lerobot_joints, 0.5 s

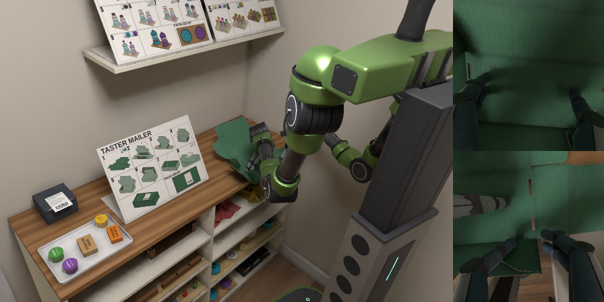R joints 0 4 100 42 -102 85, 500 -149 895, 14 2 -99, 19 -98 0, 40, tips 0 -30 145, 12 27 147, -12 28 147. L joints -23 12 86 29 -71 119, 544 -23 876, 12 4 -99, 19 -98 -1, 126, tips 0 76 145, 12 -73 146, -12 -75 146. Torso joints 702. Base. Camera -476 842 1845, 69 -46 -56, -51 -86 6
{"right_j1.pos": 0.3, "right_j2.pos": 3.6, "right_j3.pos": 100.2, "right_j4.pos": 41.5, "right_j5.pos": -101.6, "right_j6.pos": 85.1, "right_grip.pos": 32, "right_thumb_x.pos": 0.0, "right_thumb_y.pos": -29.9, "right_thumb_z.pos": 145.3, "right_index_x.pos": 11.5, "right_index_y.pos": 27.4, "right_index_z.pos": 146.9, "right_middle_x.pos": -11.5, "right_middle_y.pos": 27.8, "right_middle_z.pos": 146.6, "left_j1.pos": -23.4, "left_j2.pos": 12.2, "left_j3.pos": 86.3, "left_j4.pos": 29.5, "left_j5.pos": -71.4, "left_j6.pos": 119.1, "left_grip.pos": 100, "left_thumb_x.pos": 0.0, "left_thumb_y.pos": 75.6, "left_thumb_z.pos": 144.9, "left_index_x.pos": 11.5, "left_index_y.pos": -73.5, "left_index_z.pos": 146.4, "left_middle_x.pos": -11.5, "left_middle_y.pos": -75.4, "left_middle_z.pos": 145.7, "t1.pos": 701.6, "forward.pos": 0.0, "left.pos": 0.0, "turn_left.pos": 0.0}

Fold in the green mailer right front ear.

{"right_j1.pos": 2.3, "right_j2.pos": 8.6, "right_j3.pos": 98.3, "right_j4.pos": 42.3, "right_j5.pos": -105.3, "right_j6.pos": 85.8, "right_grip.pos": 32, "right_thumb_x.pos": 0.0, "right_thumb_y.pos": -30.7, "right_thumb_z.pos": 145.4, "right_index_x.pos": 11.5, "right_index_y.pos": 27.6, "right_index_z.pos": 147.0, "right_middle_x.pos": -11.5, "right_middle_y.pos": 27.9, "right_middle_z.pos": 147.0, "left_j1.pos": -23.3, "left_j2.pos": 12.0, "left_j3.pos": 85.0, "left_j4.pos": 29.7, "left_j5.pos": -70.2, "left_j6.pos": 118.3, "left_grip.pos": 100, "left_thumb_x.pos": 0.0, "left_thumb_y.pos": 74.7, "left_thumb_z.pos": 145.0, "left_index_x.pos": 11.5, "left_index_y.pos": -73.8, "left_index_z.pos": 146.3, "left_middle_x.pos": -11.5, "left_middle_y.pos": -68.5, "left_middle_z.pos": 148.7, "t1.pos": 700.8, "forward.pos": -0.2, "left.pos": 0.1, "turn_left.pos": 0.0}
